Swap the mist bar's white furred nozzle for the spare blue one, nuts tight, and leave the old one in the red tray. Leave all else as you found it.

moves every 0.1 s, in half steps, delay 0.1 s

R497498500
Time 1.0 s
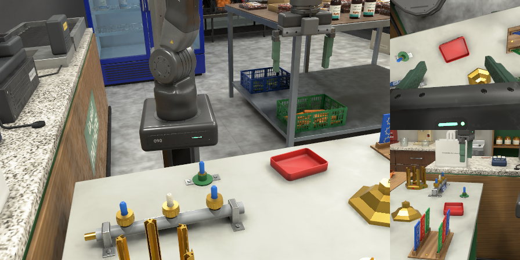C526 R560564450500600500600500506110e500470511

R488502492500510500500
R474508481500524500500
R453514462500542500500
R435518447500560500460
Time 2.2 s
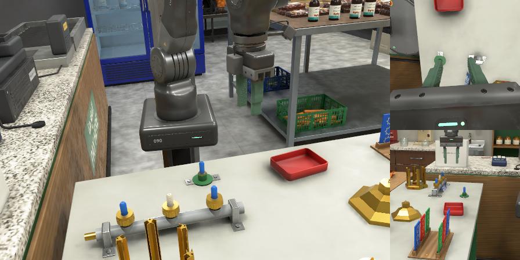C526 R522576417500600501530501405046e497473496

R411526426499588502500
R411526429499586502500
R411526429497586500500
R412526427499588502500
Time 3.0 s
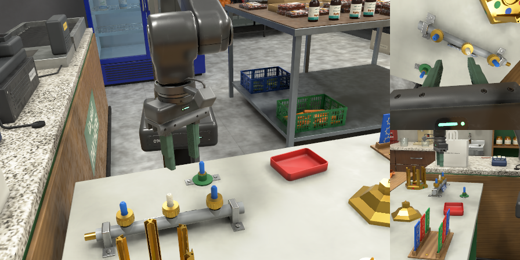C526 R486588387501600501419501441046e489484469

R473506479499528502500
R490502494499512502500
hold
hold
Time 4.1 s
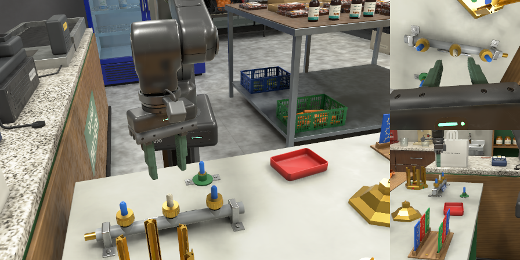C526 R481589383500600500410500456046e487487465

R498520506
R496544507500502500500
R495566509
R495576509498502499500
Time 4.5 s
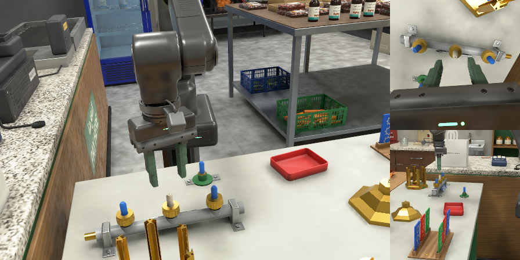C526 R481594384500600500410500457046e487488463

R496568507498502499500
R499554504500504500500
R502540501
R502532501
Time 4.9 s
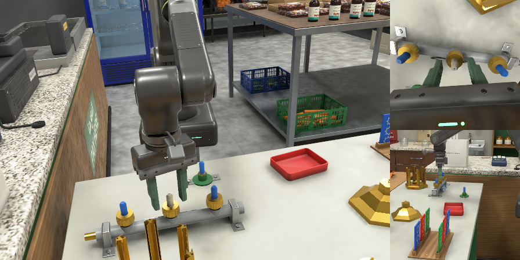C526 R480609385500600500409500459046e487492458

R500518503
hold
hold
R499498502500502500476
hold
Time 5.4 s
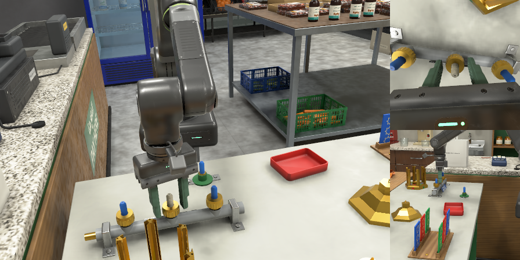C526 R480613385500600500409500459046e488494455

hold
hold
hold
hold
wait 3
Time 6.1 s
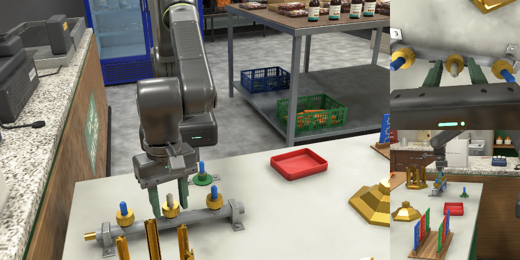C526 R480613385500600501408500460046e488494455

hold
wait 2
R500498500498454499500
R499498502498408499500
R499498502500390500500
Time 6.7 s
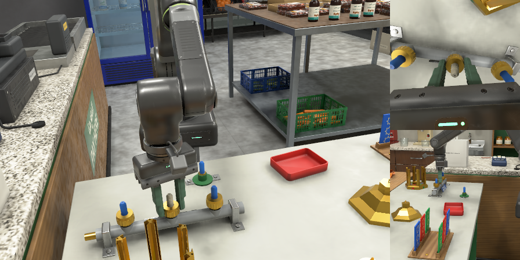C526 R480613385500600500414500449033e487494455

R499498502499390502500
R500498503500390500500
R500498503500388500500
R500498503500388500500
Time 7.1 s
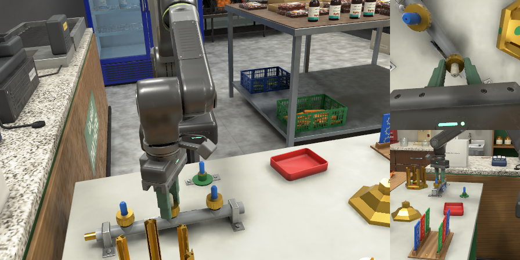C526 R480613385500600500477500403033e487494455

R500498503500388500500
R500498503500390500500
R500498503500390500500
R500498503500388500500
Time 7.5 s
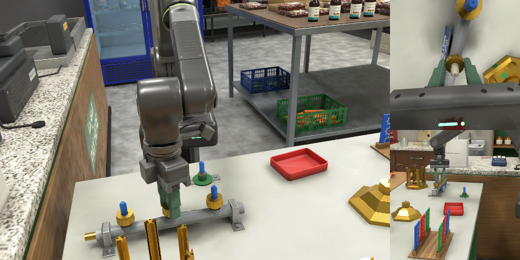C526 R480613384500600501555500417033e488494455

R499498504500388500500
R499498504500388500500
R499498504500388500500
R499498504500390500500
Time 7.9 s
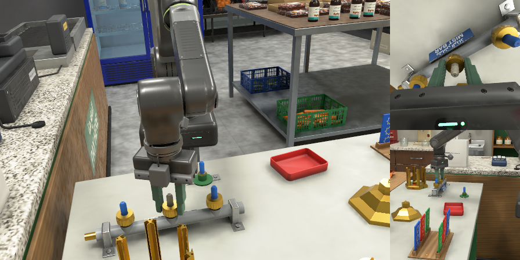C526 R480612384500600500599500483033e488494455

R499498504500390500500
R499498504500388500500
R499498504500388500500
R499498504500390500500
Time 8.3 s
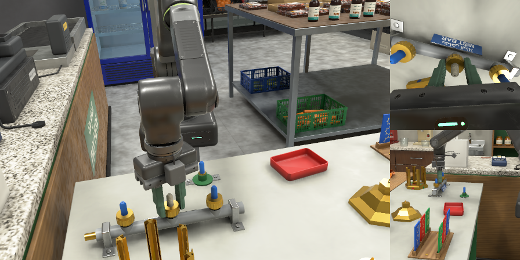C526 R480612384500600500586500552033e488494455

R496498505500390500500
R497498503500388500500
R497498503500388500500
R497498503500388500500
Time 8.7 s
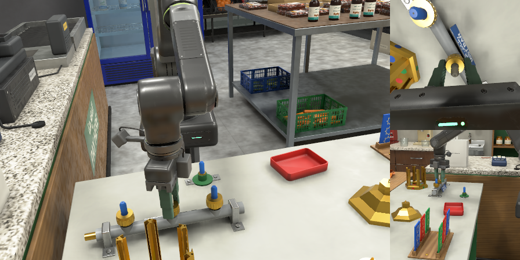C526 R481612384500600500511500599033e488494455

R497498503499390502500
R496498502499390502500
R496498502500388500500
R496498502500388500500
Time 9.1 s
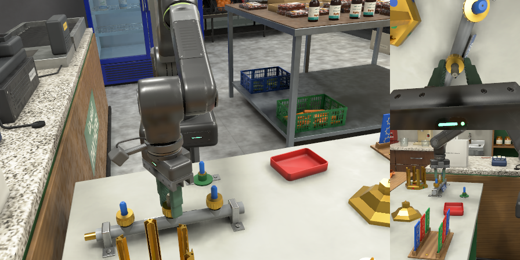C526 R481612385500600500444500583033e488494456

R497498500500396500510
R499498502499436502508
hold
R499498502500500500500
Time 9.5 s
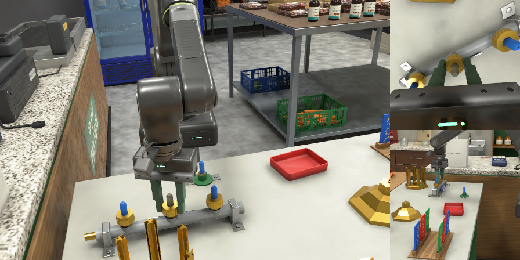C526 R480612385500600500402500519033e488494456

hold
R499498502
hold
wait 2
R500498503500546500500
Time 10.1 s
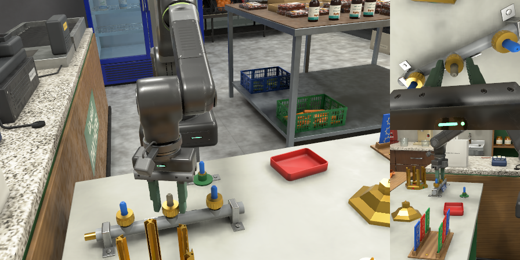C526 R480612385500600500402500519041e487494456

R500498503500592500500
R500498500500612500500
R500500500500614500500
R499500502500614500500
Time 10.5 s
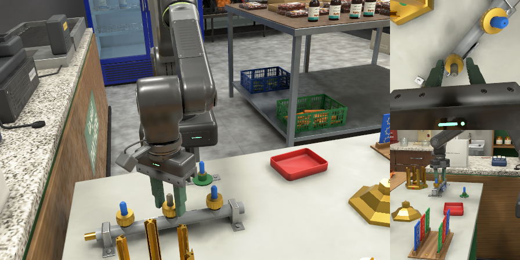C526 R480612385500600500425500566041e487494456

R500498503500614500500
R500498503500614500500
R500498503500614500500
R499500502500614500500
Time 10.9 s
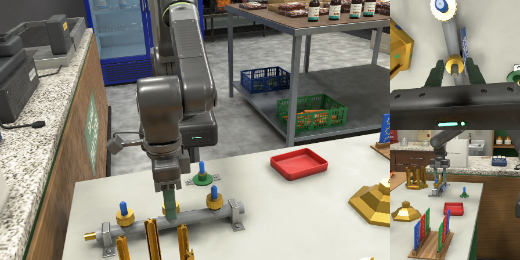C526 R480612385500600500488500599041e488494456

R500498500500614500500
R500498500500614500500
R500498503500614500500
R500500503500614500500
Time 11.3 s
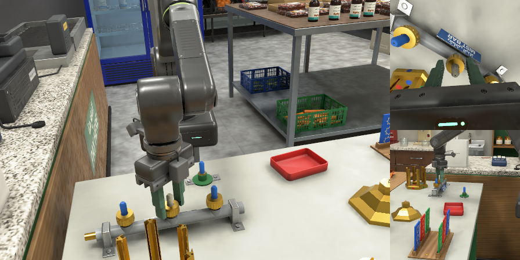C526 R480612384500600500573500568041e488494456

R500498503500614500500
R499498502500614500500
R499498502500614500500
R499500502500614500500
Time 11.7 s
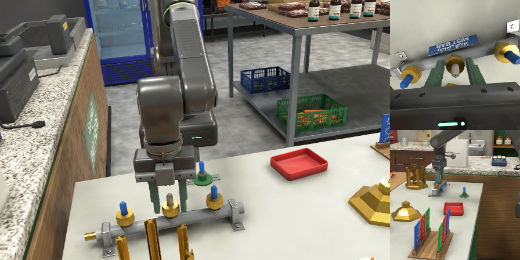C526 R480612385500600500600500502041e488494456

R502498501500614500500
R502498501498614499500
R500498503498612499500
R499498502500612500500
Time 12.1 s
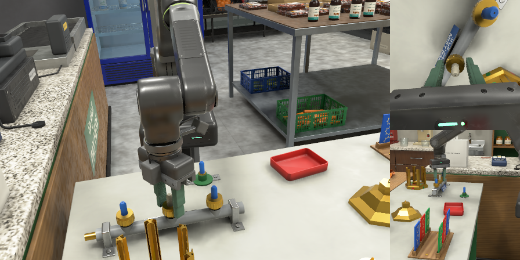C526 R480612385500600500561500421041e488494455

R499498502500606500481
R502500501500566500500
R500500503500514500500
R500498503500458500500
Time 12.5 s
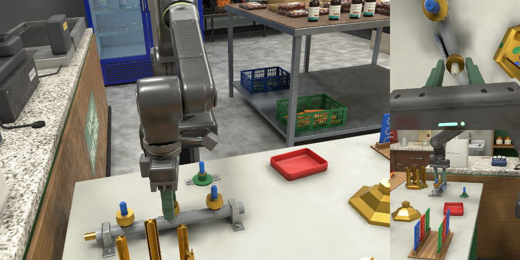C526 R480612384500600500496500400033e487494455

R500498503500414500500
R500498503500392500500
R500498503500386500500
R500498503500386500500
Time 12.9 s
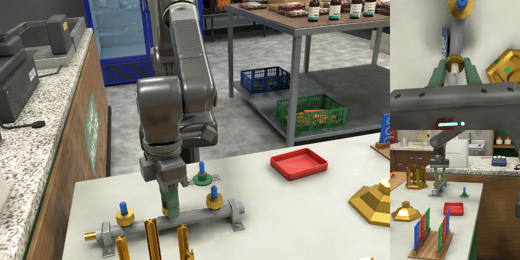C526 R480612384500600500536500407033e487494455

R499498504500386500500
R499498504500386500500
R499498504500386500500
R499498504500386500500
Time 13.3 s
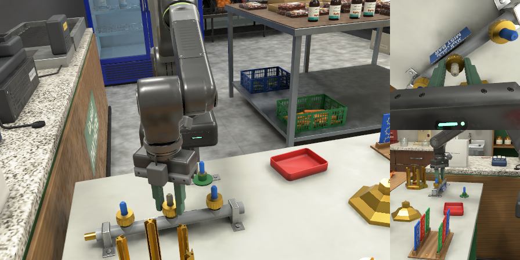C526 R480612384500600500596500473033e488494456

R499498504500384500500
R499498504500384500500
R499498504500386500500
R499498504500386500500
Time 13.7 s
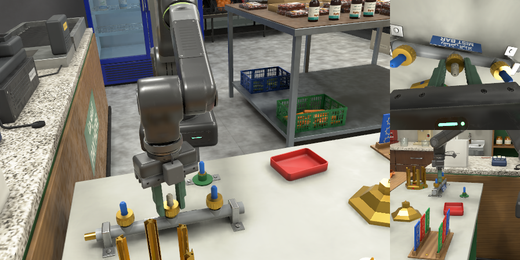C526 R480612384500600500589500545033e488494456

R497498503499386502500
R497498503499386502500
R497498503499384502500
R497498503499384502500
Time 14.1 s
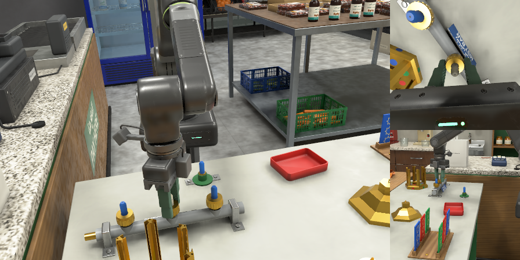C526 R481612384500600500517500598033e488494456

R497498503499386502500
R497498503499386502500
R497498503499386502500
R497498503500386500500
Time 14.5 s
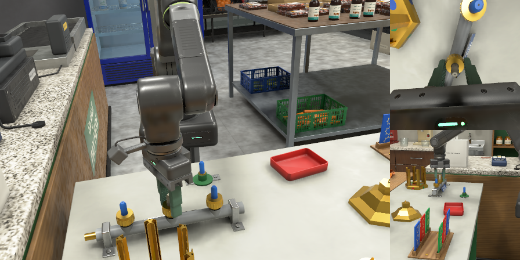C526 R480612385500600500439500579033e488494456

R499498502500392500510
R499498502500432500508
R499498502500478500500
hold
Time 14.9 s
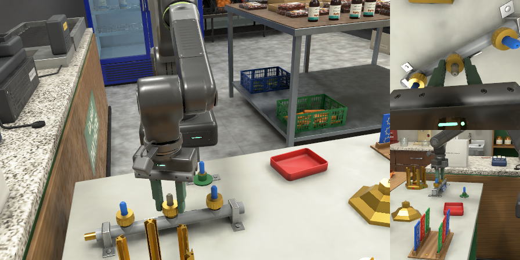C526 R480612385500600500402500520042e488494456

hold
hold
hold
hold
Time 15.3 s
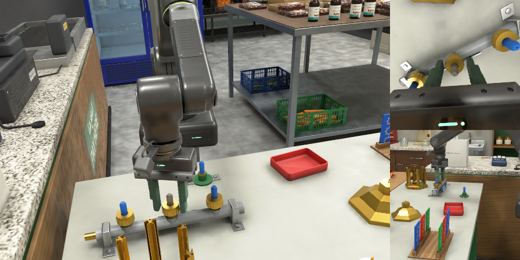C526 R480612385500600500402500520042e487494456

hold
hold
R499500502500546500500
R499500502500592500500
R499498502500612500500
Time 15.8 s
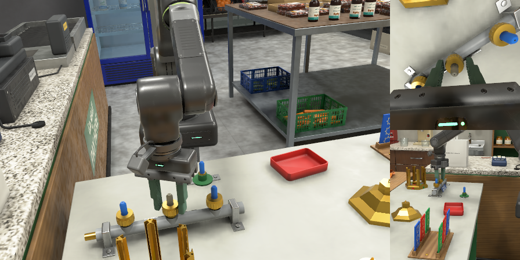C526 R480612385500600500405500532041e487494456

R500498503499614502500
R500498503499614502500
R502498501500614500500
R500498500500614500500
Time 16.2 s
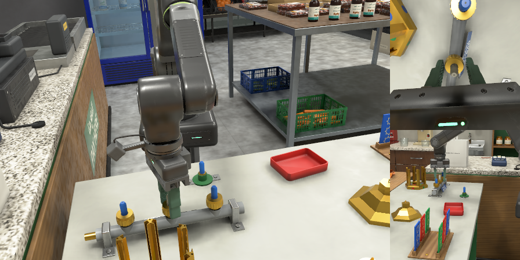C526 R480612385500600500459500591041e488494456

R499500502500614500500
R500500503500614500500
R500498503500614500500
R499498502500614500500
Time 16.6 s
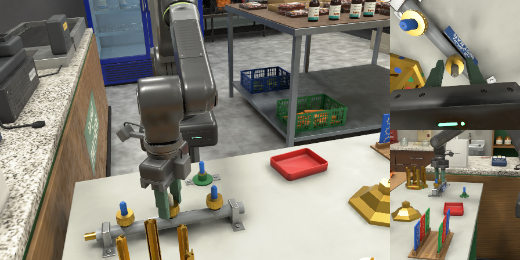C526 R480612385500600500550500587041e488494456

R499498502498614499500
R499498502498614499500
R500498503500614500500
R502498501500614500500
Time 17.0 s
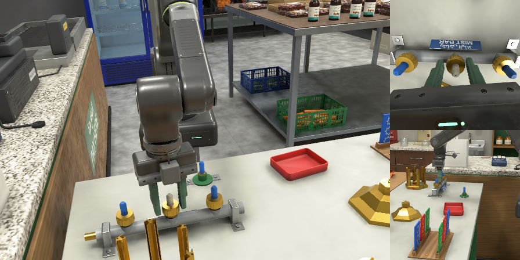C526 R480612385500600500595500531041e487494456

R502500501500614500500
R499498502500614500500
R499498502500614500500
R499498502500614500500
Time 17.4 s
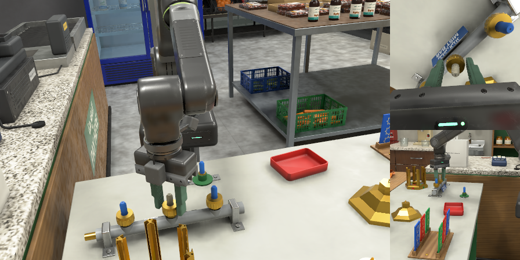C526 R480612385500600500581501442041e488494456

R500500503498614499500
R500500503498614499500
R502498501500606500481
R500498500500564500500
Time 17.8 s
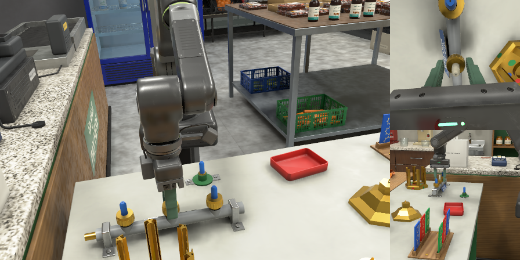C526 R480612385500600500521500402041e487494456

R499498502500514500500
R500498503500458500500
R500498503500414500500
R500498503500392500500
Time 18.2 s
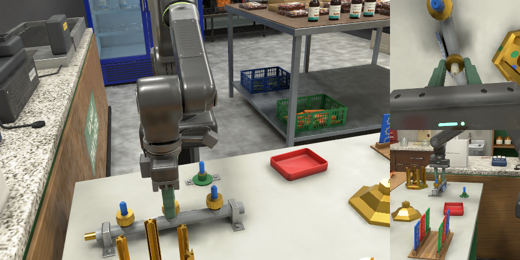C526 R480612384500600500514500401033e487494456

R500498503500386500500
R500498503500386500500
R499498504500386500500
R499498504500386500500
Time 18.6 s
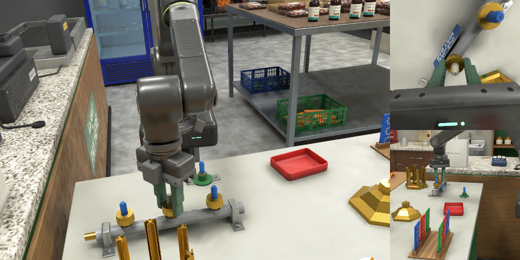C526 R480612384500600500582500443032e487494456

R499498504500384500500
R499498504502384501500
R499498504502386501500
R499498504502386501500
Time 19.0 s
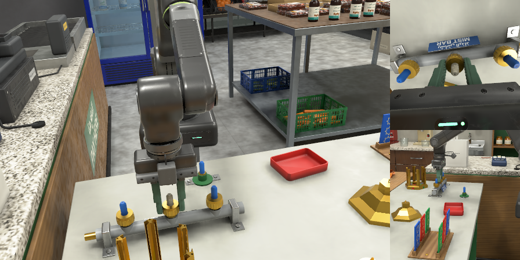C526 R480612384500600500597500523032e488494456

R499498504500384500500
R498498506500384500500
R496498505499386502500
R496498505500386503500
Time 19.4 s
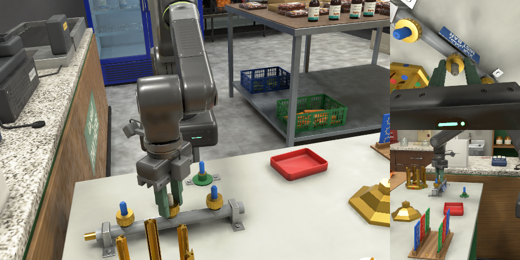C526 R481612384501600500557500582032e488494456

R497498503500384503500
R497498503500384500500
R497498503500386500500
R497498503499386502500
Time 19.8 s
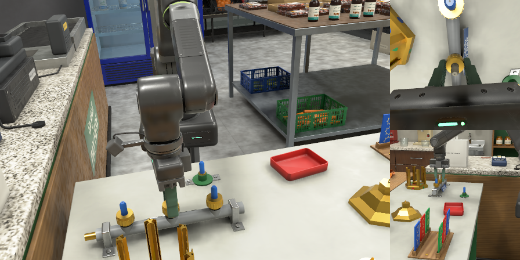C526 R481612385501600500468500595032e488494456

R497498503499384502500
R497498503500384500500
R499498502500394500510
R499500502500434500509
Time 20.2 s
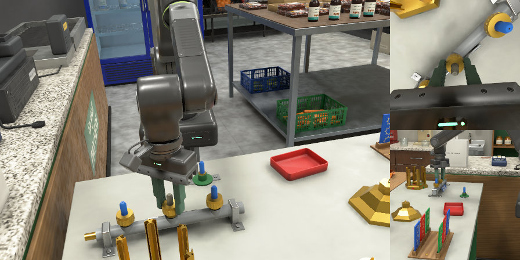C526 R480612385500600500413500549032e487494456

hold
hold
hold
R499498502
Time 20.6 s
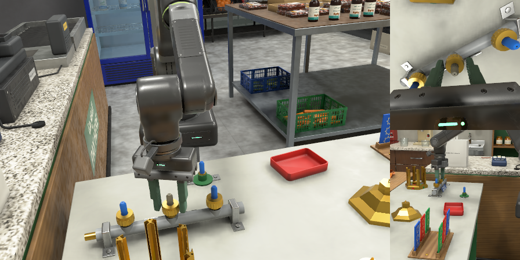C526 R480612385500600500402500522041e487494456

hold
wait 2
R500498503499548502500
R500498503500594500500
R499498502500612500500
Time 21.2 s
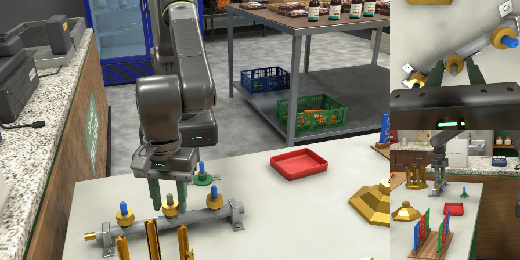C526 R480612385500600500403500525041e487494456

R500500500500614500500
R502500501500614500500
R500498503500614500500
R499498502500614500500
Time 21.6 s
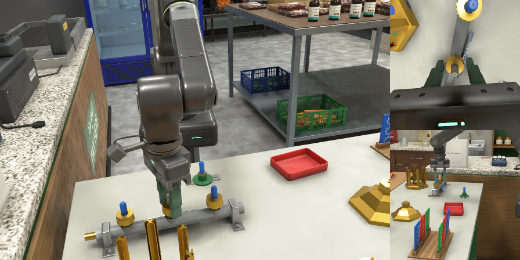C526 R480612385500600500462500592041e488494456

R499498502500614500500
R499498502500614500500
R500498503500614500500
R500498503500614500500
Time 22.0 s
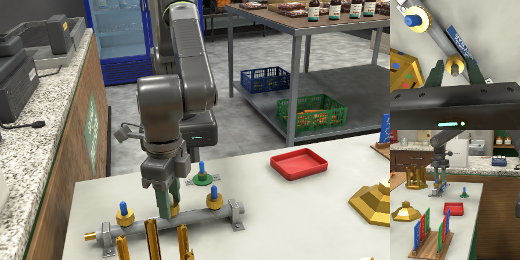C526 R480612385500600500543500590041e488494456

R500500503500614500500
R500500500500614500500
R500498500500614500500
R499498502498614499500
